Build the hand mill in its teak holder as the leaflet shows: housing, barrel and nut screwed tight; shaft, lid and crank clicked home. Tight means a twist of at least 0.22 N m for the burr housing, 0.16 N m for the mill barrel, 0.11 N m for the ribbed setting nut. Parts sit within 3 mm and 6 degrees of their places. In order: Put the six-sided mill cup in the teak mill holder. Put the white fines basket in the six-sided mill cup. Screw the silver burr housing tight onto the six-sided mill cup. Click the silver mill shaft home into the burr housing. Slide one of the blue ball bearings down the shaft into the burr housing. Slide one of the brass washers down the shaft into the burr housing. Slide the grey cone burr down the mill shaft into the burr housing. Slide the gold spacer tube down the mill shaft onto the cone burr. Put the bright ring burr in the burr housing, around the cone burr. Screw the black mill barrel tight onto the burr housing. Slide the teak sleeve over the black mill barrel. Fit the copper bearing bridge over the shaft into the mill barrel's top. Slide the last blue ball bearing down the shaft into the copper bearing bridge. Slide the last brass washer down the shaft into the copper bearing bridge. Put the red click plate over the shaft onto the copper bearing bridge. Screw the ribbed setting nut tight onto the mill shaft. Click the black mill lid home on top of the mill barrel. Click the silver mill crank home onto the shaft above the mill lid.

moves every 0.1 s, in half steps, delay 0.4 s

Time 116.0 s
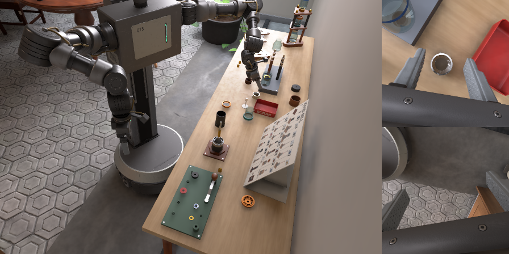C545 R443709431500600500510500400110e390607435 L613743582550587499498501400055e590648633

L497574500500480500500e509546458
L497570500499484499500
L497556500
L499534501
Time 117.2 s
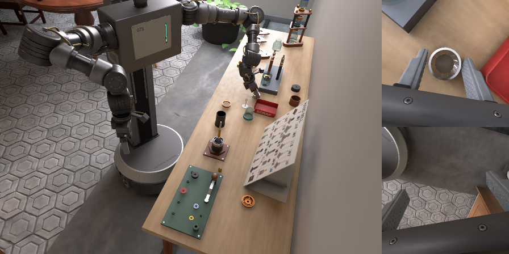C545 R443709431500600500510500400110e390607435 L612761582550586506511500401048e592659623

L500500500500500503494
hold
L500500500500500500500
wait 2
L501472493500504500500
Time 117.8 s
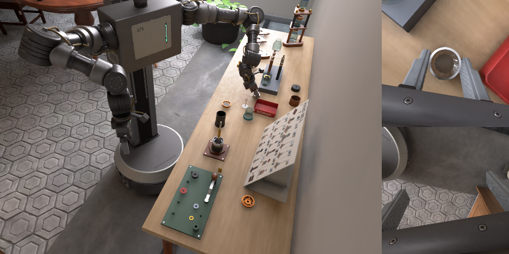C545 R443709431500600500510500400110e390607435 L612762581549587506512500401042e592659623

L500442483500510500500
L494412458500518500500
L483400432500526500500
L472400409500534500500e510450459
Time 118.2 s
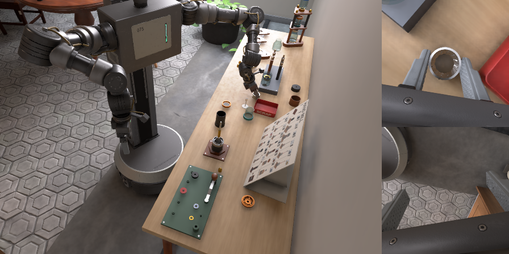C545 R443709431500600500510500400110e390607435 L612761581550586506511500401042e592658623

L464408398500540500500
L455418390501544499500
L449426387500546500500
L442432385500550500500e503448421
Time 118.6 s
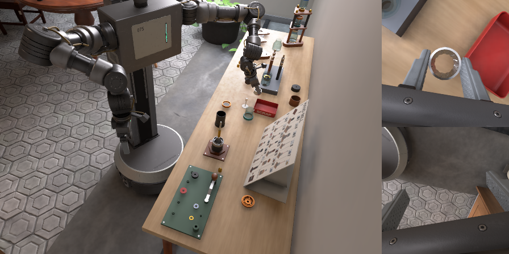C545 R443709431500600500510500400110e390607435 L611745572550587498497499400042e593650621

L438436381500552500500e497442424
L434442382500554500500e495452426
L431446382500554500500e492466432
L428448382500554500500e490472434
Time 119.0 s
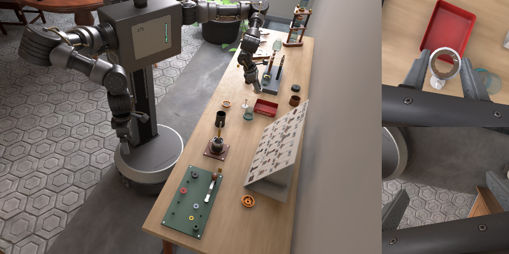C545 R443709431500600500510500400110e390607435 L602729550547587484468500405042e595641608

L427454384500554500500e487478431
L423458382499552501500e485478431
L421460384499552501500e482488428
L418464387499548501500
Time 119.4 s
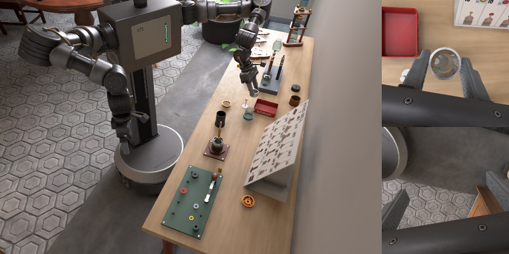C545 R443709431500600500510500400110e390607435 L589717527539587468436501423042e593633593

L414466388499546501500
L413472389499542499500
L410478392499538499500
L407488398500532500500
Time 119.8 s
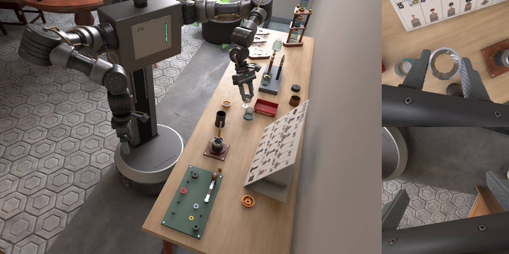C545 R443709431500600500510500400110e390607435 L574710504525587457413500451042e590630579

L407496406499526501500e448500408
L421514432499516501500e454504425
L438526455e463512443
L466524483e480516469
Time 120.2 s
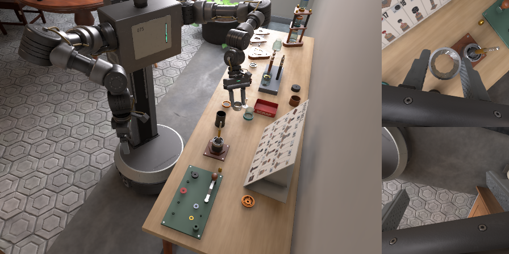C545 R443709431500600500510500400110e390607435 L557705482512587452403500477042e583629560

L486512494
L499504501
hold
hold
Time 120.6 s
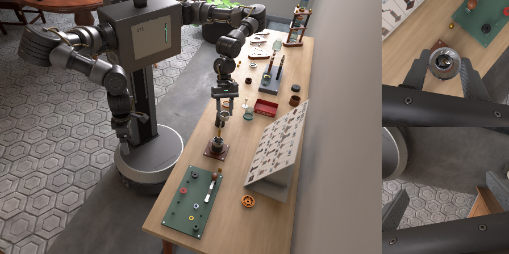C545 R443709431500600500510500400110e390607435 L543708468507587451401500486042e575631548

hold
L499518501
L500538503
L500560503
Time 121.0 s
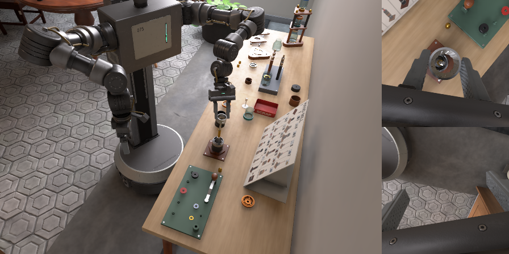C545 R443709431500600500510500400110e390607435 L542709468507587450401500486042e575632548

L501568501
L500576500
L500576500499500499500
L499576501
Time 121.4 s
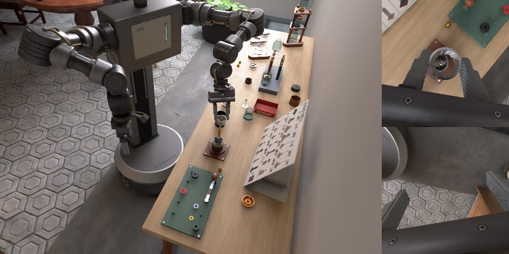C545 R443709431500600500510500400110e390607435 L542714468507587450401500486042e575636547

L501570501
L501558501
L501544501
L499530501
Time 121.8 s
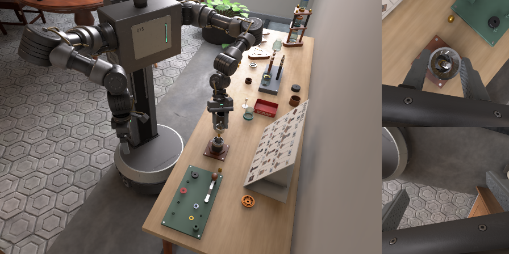C545 R443709431500600500510500400110e390607435 L542731468507586450401500486042e575648546

L499524501
L500518500
L500516500e496504496
L500510500
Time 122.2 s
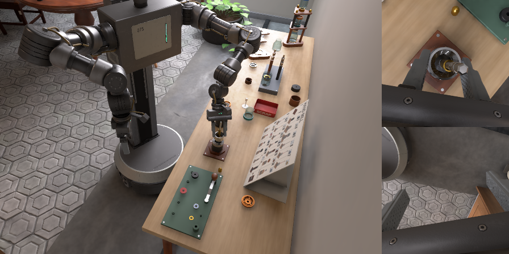C545 R443709431500600500510500400110e390607435 L542740468507586450401500486042e575655546

hold
hold
L500500500501500499510
hold
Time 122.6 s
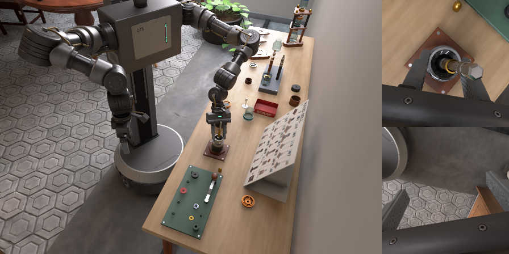C545 R443709431500600500510500400110e390607435 L542744468507586450401500486042e574657546

hold
hold
L500494503
L500466503
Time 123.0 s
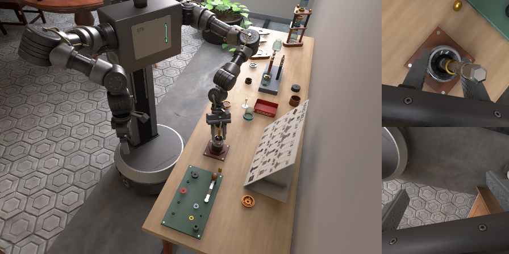C545 R443709431500600500510500400110e390607435 L542744468507587451401501486048e574656545

L494436506501496501500
L474434531506476503500
L453452564516454504500
L446476585521434507500e442454436
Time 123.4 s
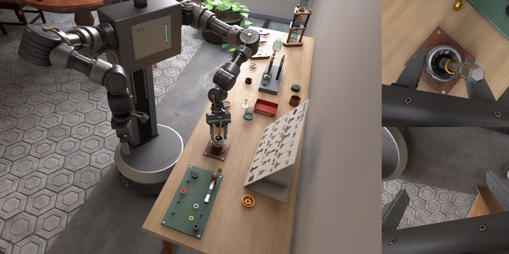C545 R443709431500600500510500400110e390607435 L542742469508587451401501486052e574655545

L452488590523422509500e424432426
L462502597523414514500e424418438
L473504598521414516511e444426460
L488510599520414520500e477464489
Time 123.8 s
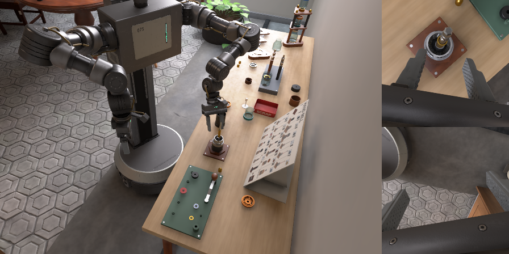C545 R443709431500600500510500400110e390607435 L535732478516590460408499461052e569646539

L503510596517414523500e516484516
L524514592513414524500e551502543
L542516582508416525500e576514568
L563518569506418525500e593524594
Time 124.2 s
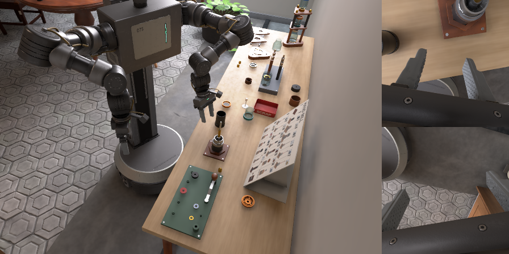C545 R443709431500600500510500400110e390607435 L528732497522596484443499418063e559633531

L580520555503426525500e596524611
L582518537501446518500
L571516523499468510500
L541514510499486504500
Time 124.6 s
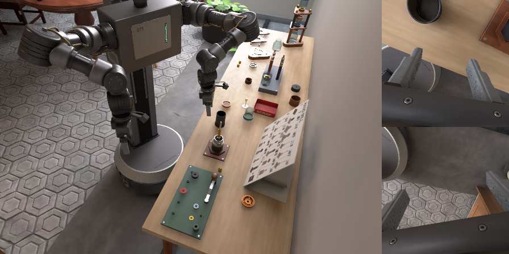C545 R443709431500600500510500400110e390607435 L536735513509600499497499400063e572635543

L518508501
hold
hold
hold
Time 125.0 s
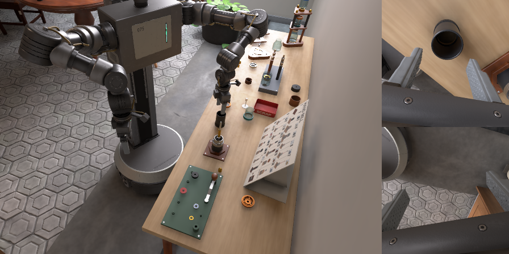C545 R443709431500600500510500400110e390607435 L549738519500600500525500403063e583639559

L501498501
hold
L500510500500496500500
L499530499501486499500
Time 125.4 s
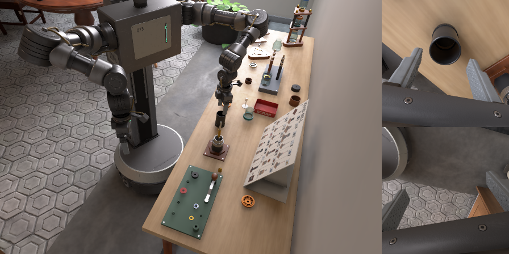C545 R443709431500600500510500400110e390607435 L550739518500600500525500403063e583639559

L499548499501484499500
L499556499500490500500
L499552501
L500542503
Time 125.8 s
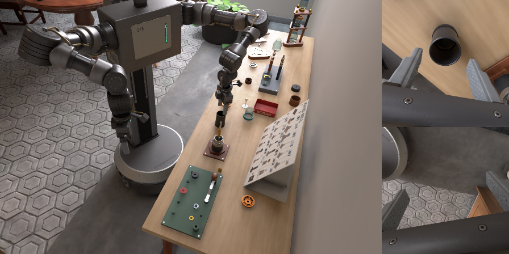C545 R443709431500600500510500400110e390607435 L550741518500600500528500404063e583641558

L500526500
hold
L500502500
hold
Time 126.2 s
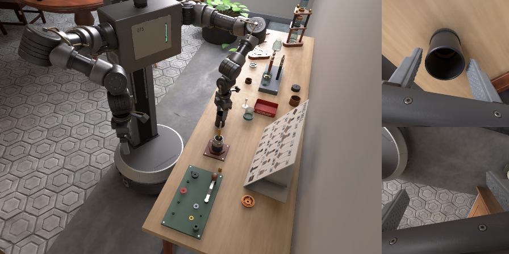C545 R443709431500600500510500400110e390607435 L549751518500600500532500405063e583649557

L501500501500500500480
hold
hold
hold
hold
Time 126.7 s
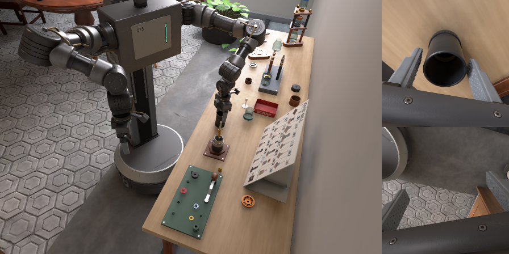C545 R443709431500600500510500400110e390607435 L550753518500600500532500405063e582650557

L499500501500500500492
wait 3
L499472496500488500500
L497440492500474500500
L496406476500450500500e499434496
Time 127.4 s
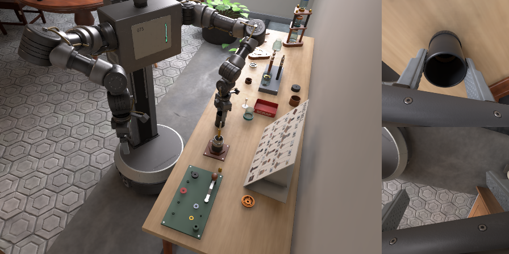C545 R443709431500600500510500400110e390607435 L550753518500600500532500405050e583650557

Re500500500 L493392465500428500500e490426487
L492392452500414500500e480428480
L487402448500408500500e473428476
L489408441500406500500e466428469
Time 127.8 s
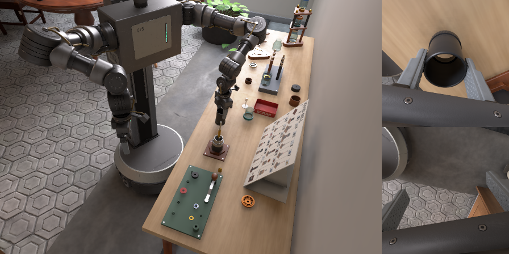C545 R443709431500600500510500400110e390607435 L549740515500600500553500416050e583644557

L489416441500404500500e461428466
L489424438500404500500e458438466
L486426432500406500500e456450465
L485426425500406500500e446448460
